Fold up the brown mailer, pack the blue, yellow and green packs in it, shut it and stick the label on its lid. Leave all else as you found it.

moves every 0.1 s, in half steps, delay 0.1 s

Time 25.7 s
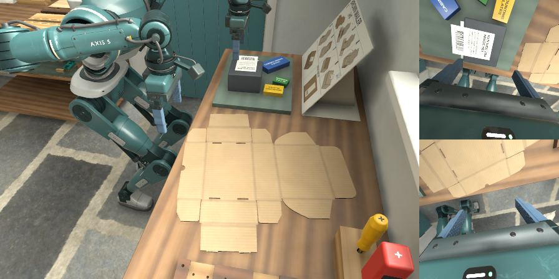C543 R470616393500600500478500402110e395568391 L519624492500600500478500403110e504580565

hold
B500499500
B500495499
B501490497
B502485495
B502481494
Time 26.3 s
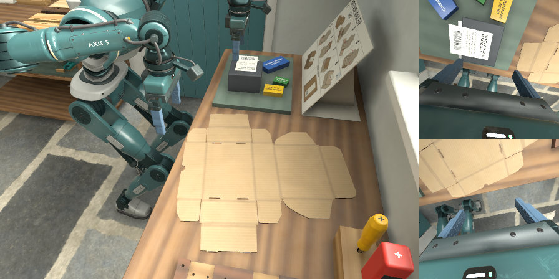C543 R469616389500600500477500403110e394568388 L518624488500600499477500403110e504580561

B502477494
B502473493
B503470491
B503468490
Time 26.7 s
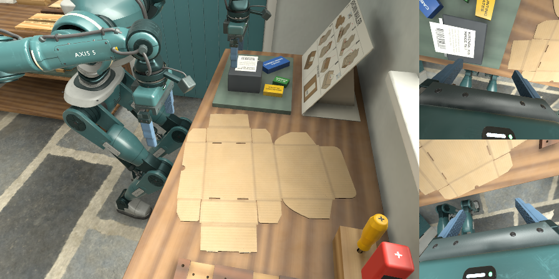C543 R466616379500600500476500403110e391568380 L517624478500600499475500403110e504580551

B503466490
B504464490
B504463489
B503463489
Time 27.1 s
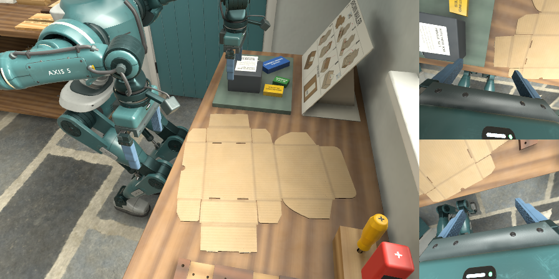C543 R459616363500600500473500404110e384568365 L513624459500600500472500404110e503580533

B503464489
B503465490
B503467490
B503470491
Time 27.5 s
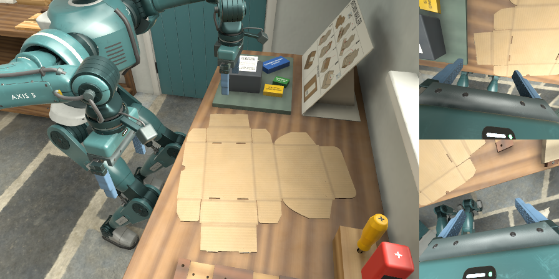C543 R452616345500600500469500405110e377568350 L509624440500600500469500405110e501580514

B503472492
B503475493
B502480494
B501484495
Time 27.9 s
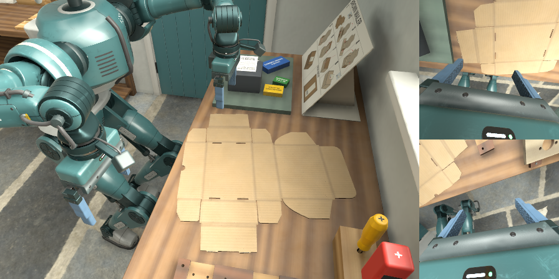C543 R446616331500600500467500406110e371568339 L505624424500600500467500406110e499580499

B501489497
B501493498
hold
hold
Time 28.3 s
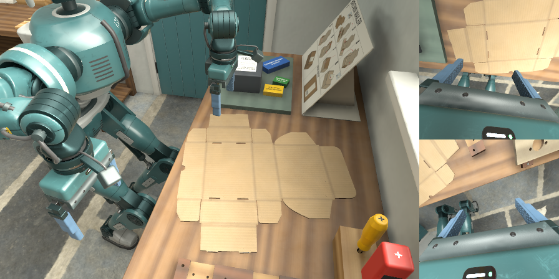C543 R443616325500600500466500406110e369568334 L504624418500600500466500406110e498580493

hold
hold
hold
hold
R498500498
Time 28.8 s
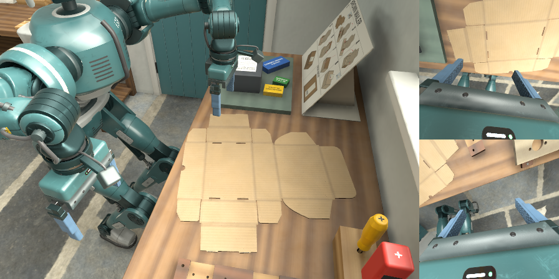C543 R443616326500600500466500406110e369568334 L504624418500600500466500406110e498580493

R496502496500502500500
R493506495502504498500
R489508491502506498500e486510500
R486510487502506498500e484510500
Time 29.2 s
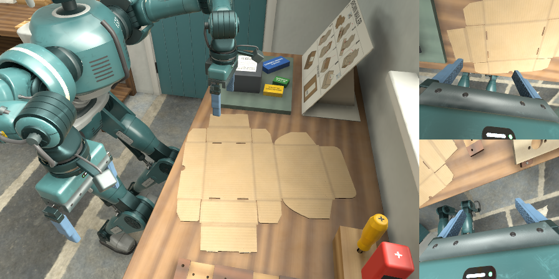C543 R442617325501600501464501407110e367570333 L504624418500600500466500406110e498580493

R484514488502506498500e482518498
R483518490504508498500e483526496
R485520490504508498500e481528496
R487524491504508498500e481530496
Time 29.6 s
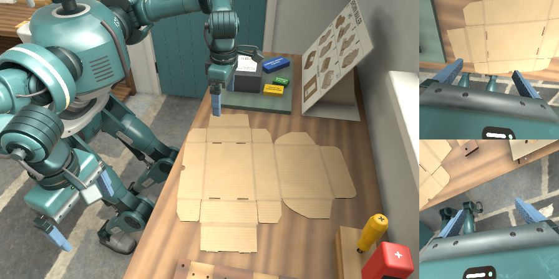C543 R438620322503600503459504409110e363574333 L504624418500600500466500406110e498580493

R489528495506508495500
R492532499506506495500e485540496
R498534504506504497500e495544493
R505536509508502497500e499544492
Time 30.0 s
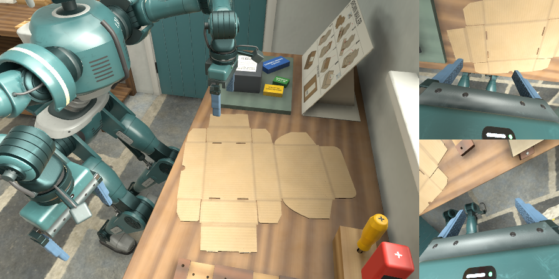C543 R436627322507600507455509411110e360581332 L504624418500600500466500406110e498580493

R512536513508500497500e505544491
R518534518506498497500e509542491
R525530523504496498500e517538490
R531526527504494496500e523536491
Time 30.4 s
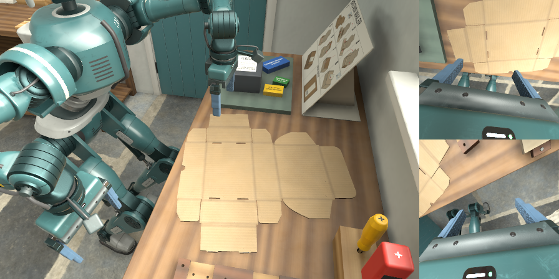C543 R440634325509599512456514412110e361591330 L504624418500600500466500406110e498580493

R533522528502492496500e529534491
R538518530500490498500e535528490 Le498498500
R538514532498490498500e537522490
R544510535496488498500e543514491 Le500502498
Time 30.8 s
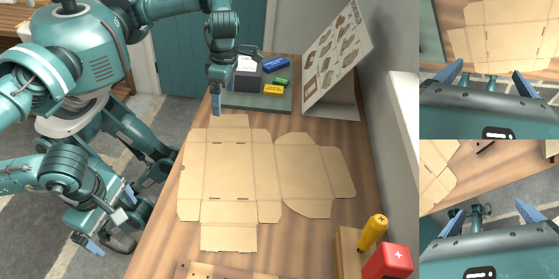C543 R447639331510599513461516409110e366598328 L504624418500600500466500406110e498579493

R540506534494486499500e541506491
R535500526492488497500e536502494
R533498524492490499500e536498494
R529494523492490499500e534494496
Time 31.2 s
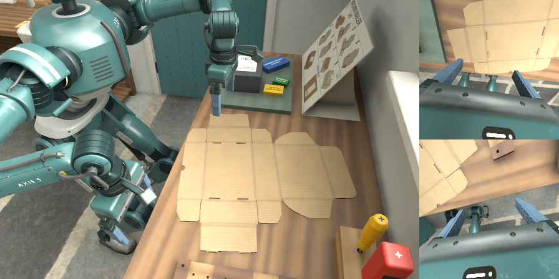C543 R456640338510599508470511405110e376600326 L504624418500600500466500406110e498580493

R526494519492490499500e530492497
R522494516492492499500e526492497
R517494512492494499500e524490497
R513494511492494499500e516492498
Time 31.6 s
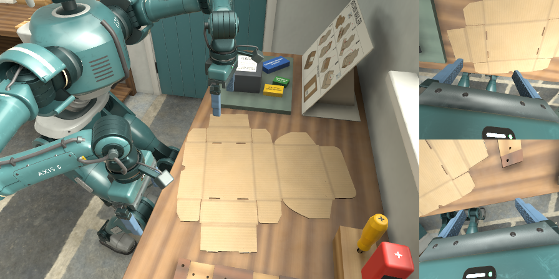C543 R462638342510599502477504403110e384598326 L504624418500600500466500406110e498580493

R511494507494496499500e512492499
R508496503e508494499
R504498502498498500500e506498499
Re504500500
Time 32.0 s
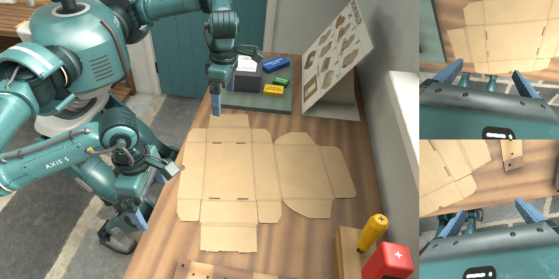C543 R463637343510599499479501402110e386597326 L504624418500600500466500406110e498579493

hold
hold
R504502504 L496504502
R527518525500496496500 L477528513499492494500
R551536544499490492460 L458554523499484488470
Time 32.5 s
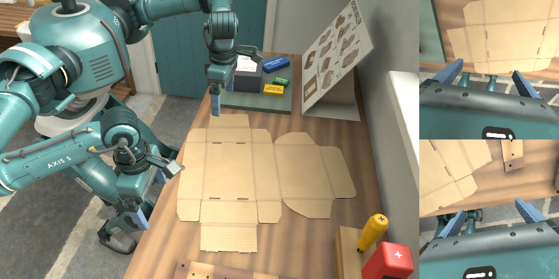C543 R465638344511599499480501402110e386597326 L503625418501600499467500406110e498580493

R558546552499488490460 L449566528499482488500
R556552548499488490460e549510506 L447568528497482488460
R547564541499488490460 L453572526496480486460
R538570530499488490460 L458574523498480486460
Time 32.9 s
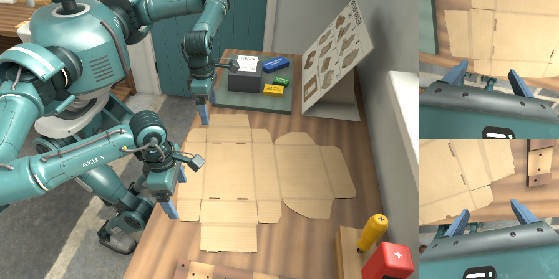C543 R477649354517598499489501401088e396600326 L492640425511599498480500402086e500583499

R518548516499494494460 L464578518499482488460
R505516506500498498460 L469576514499484488460
R500500502500500498460 L483546508499490492460
R500500500500500500464 L494516503500496498466
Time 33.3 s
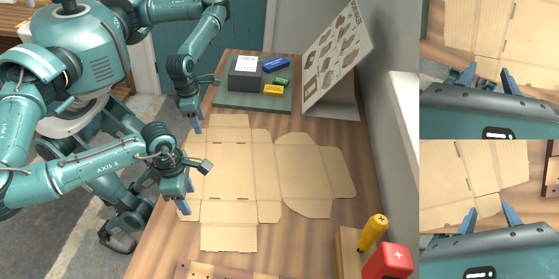C543 R481657358521598499494500400052e400603327 L485656428521598499493500400050e501589498

hold
hold
hold
hold
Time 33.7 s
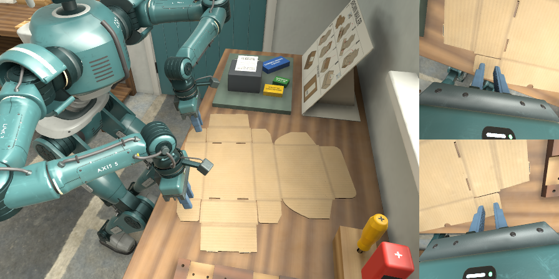C543 R481657358521598499494500400020e400603327 L485657428521598499494500400021e501590498

R510528503500498500500 L506524503500498500500
R519552506 L511546507
R515552506500498500500 L509548505500498500500
R502536504 L502534502
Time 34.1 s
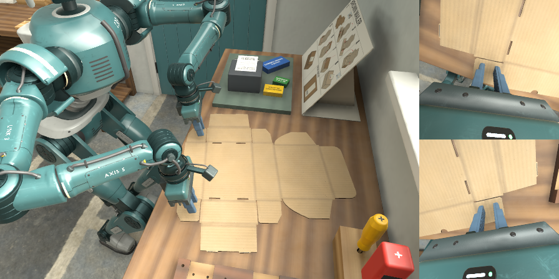C543 R483664358520598499495500400020e402605328 L486663429521598499495500400021e501593498

R488518503500502498500 L496518502500502500500
R479508506500506500500 L493510507500506500500
R463508512500510502500 L487510512500510502500
R450508518500514502500 L484510516502514502500
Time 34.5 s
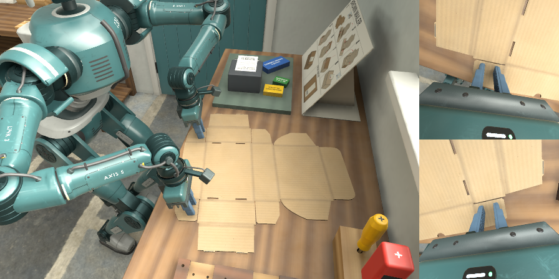C543 R481666359522598498492500400020e402607328 L486665430522598498493499400020e502595499

R446508520502514502500 L482510518502514502500
R446508520502514504500 L480510518502514502500
R446508520500514504500 L482510518502514502500
R448508520500514504500 L484510516502514502500
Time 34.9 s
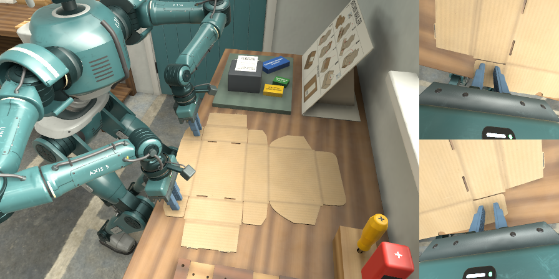C543 R470666364522598496482500402020e395606327 L483665433521598496482499402020e502595501

R455508515502512504500 L485510514502512502500
R467506512502508504500 L487508512502508502500
R481494506 L491494509
R497480506 L492480503502502502500
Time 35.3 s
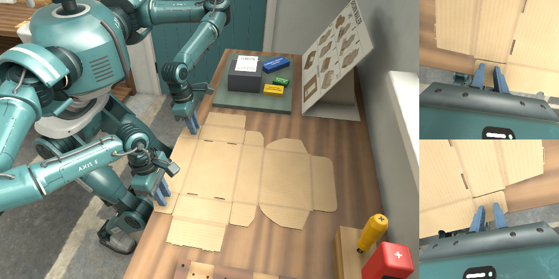C543 R463666367521598495475500403020e390606326 L480665435521598494475500403020e502594503

R536476518500500498500e547494507 L483476488500500496500
R572484534498498498530 L463486478499500492493
R587490538498498498500 L457492473497500488500
R587490540498500496540 L456492471497498488494
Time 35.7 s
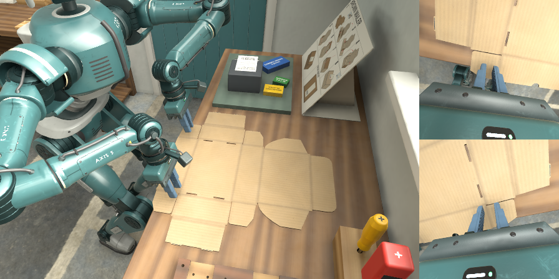C543 R473662371521598494475500403028e399606327 L475662432524597494475500403013e501592499

R585490541498498496540 L456492471497498488500
R589490542500498496540 L454492471499498488493
R589490540500498496540 L454492471499498490500
R581490537498498496540 L459492473497498490500
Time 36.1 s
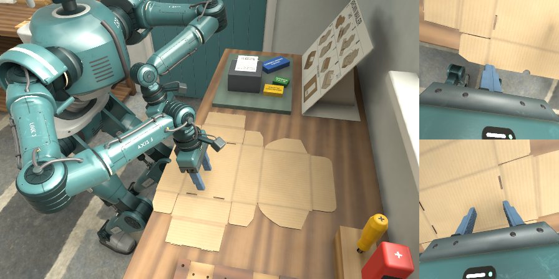C543 R492660380523597493476499403064e420607334 L465660426533594492477500403000e498591485

R549494525498498496540 L474496485
R517498508500500498532e513494509
Re498490496
Le498494498
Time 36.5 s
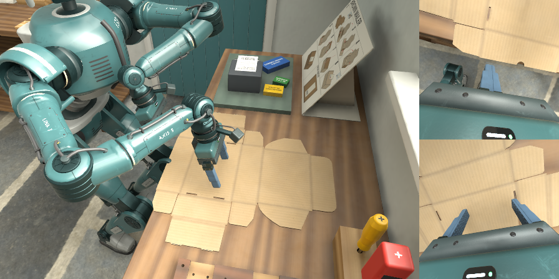C543 R501659384524597492477498403100e430607340 L460659423536593491477500403000e494590477

hold
hold
hold
hold
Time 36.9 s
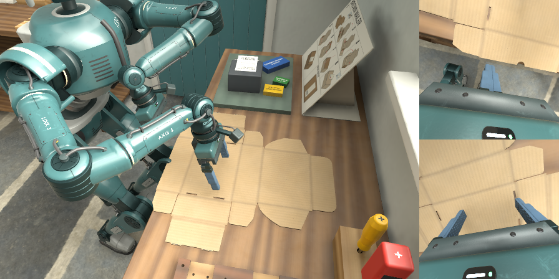C543 R501659384525597493477498403109e430606340 L460659423536593492477500403000e494589477

R504518502500496500500
R508538501500494500500 L500502498
R506540501 L502520496500500496500
R504530500 L502538496499498494500
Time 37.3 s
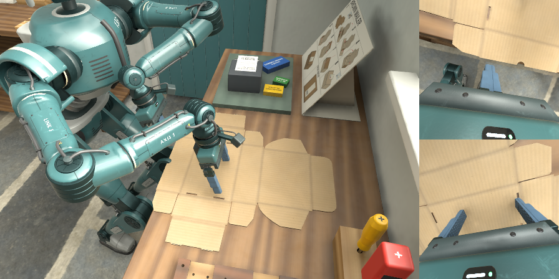C543 R503665384525597493479498402109e430609340 L460661423537592491477500403000e494590476

R500524500 L501546494499498494500
R500524498 L505544493497498492500
L519530494497498488500
L531512492496498484500
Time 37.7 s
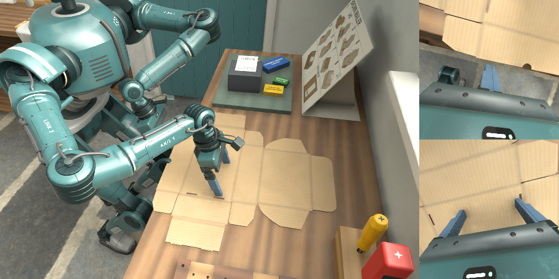C543 R503666384526596494479500402109e430610340 L461669422542590491479500402000e493594473

L528484495498500484500
L518460496498500486500
R498524498 L521452494496500484500
L527452491496500484500
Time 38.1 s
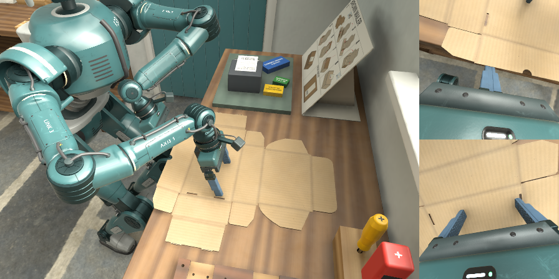C543 R503666384526596494479500402109e430610340 L465665421552585489479500402000e491592472

L537458490496500484500
L545464491497500488500
L551472490499500492500
L555482490
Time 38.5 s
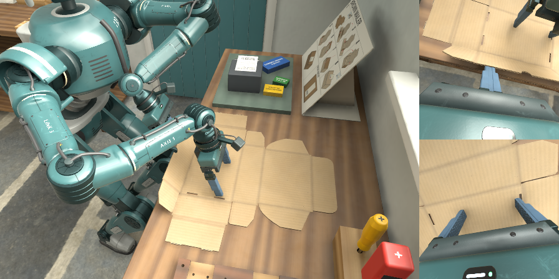C543 R503666384526596494479500402109e430610340 L474656419560579487479500402000e492584474

L555490490500500502500
L555498490501498508500
L555506490501498512500
L553514490501500512500
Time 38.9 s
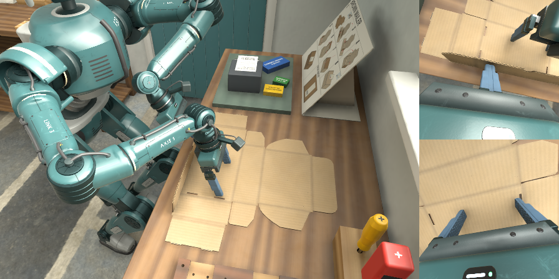C543 R503666384526596494479500402109e430610340 L483655417557582488480500402000e494583479

L540518493501500512500
L526518495501500510500
L520518498503500508500
L516520498503500510500
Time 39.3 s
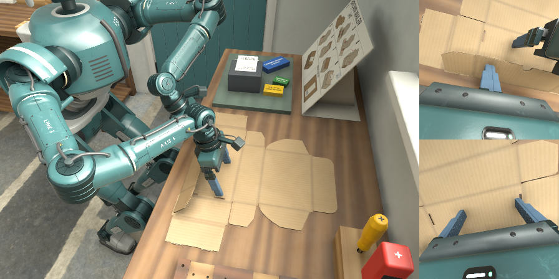C543 R503666384526596494479500402109e430610340 L489658416550586489479500402000e497585483

L518526498501500510500
L518532498501500512500
L520538498503498512500
R496524498498498504500 L520540498503498512500
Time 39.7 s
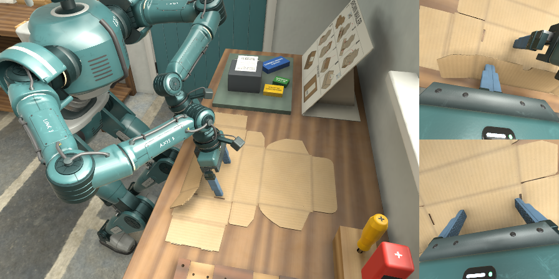C543 R503666384527596494479500402109e430610340 L491660416544589490479499402000e497587485

L520540498503500510500
hold
hold
L512528499500500502500
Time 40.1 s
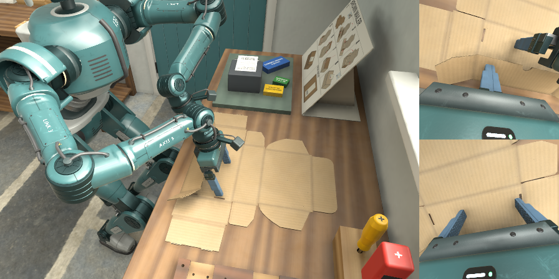C543 R503666384528596494479500402109e430610340 L491661415542590491479500402000e498588486

L496498502499500488500
L476466505495500474500
R496524498 L449450510495500472500
L437448511496500478500
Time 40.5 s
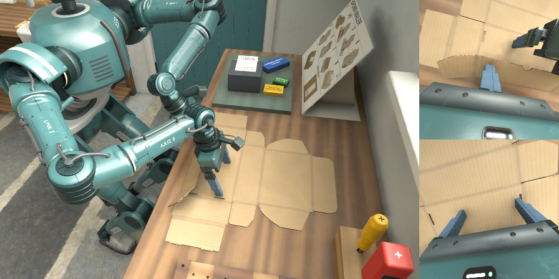C543 R503666384527596494479500402109e430610340 L488656416553584489479500402000e497585483

L457440507499500488500
L489434505
L530460515504500516500
L565492527506500536500
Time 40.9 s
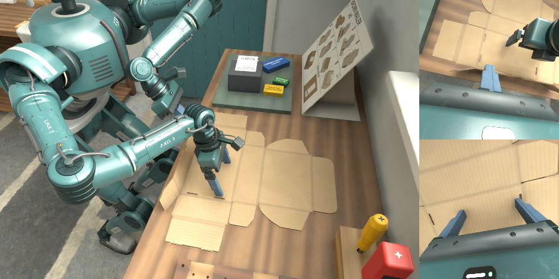C543 R503666384527596494479500402109e430610340 L483643419556582488479500402000e495576484

L582510533507500543500
L584516533507500540500
L582524533506500532500
L582530533505500524500
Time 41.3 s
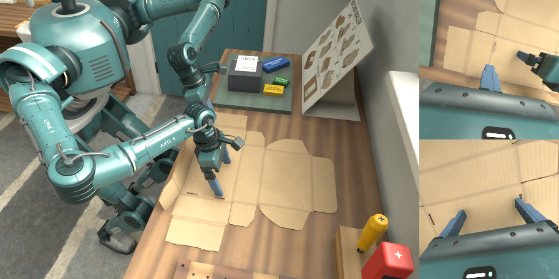C543 R503666384527596494479500402109e430610340 L498645425533594493479500402000e500580499

L582534531504500518500
L582536531504500518500
L582536533504500518500
L578538531504500518500
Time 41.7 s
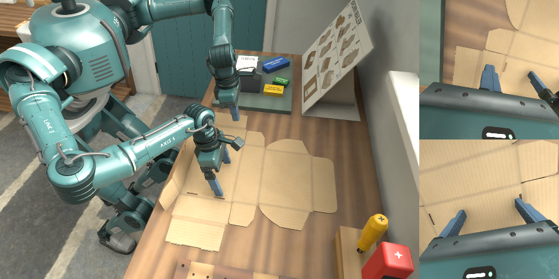C543 R503666384527596494479500402109e430610340 L516652432518598496479500402000e502587508

L565550525504500514500
L546556517501500510500
L525538509
L508514501
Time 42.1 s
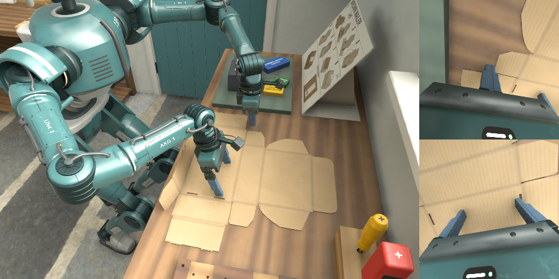C543 R503666384527596494479500402109e430610340 L529662437508600498480500402000e502595509

hold
hold
hold
hold
L504502498
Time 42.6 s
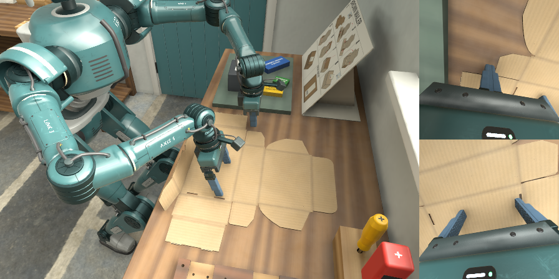C543 R503666384527596494479500402109e430610340 L529663437509600498479500402000e502596509

hold
hold
hold
L506518497
L510530497502502502500
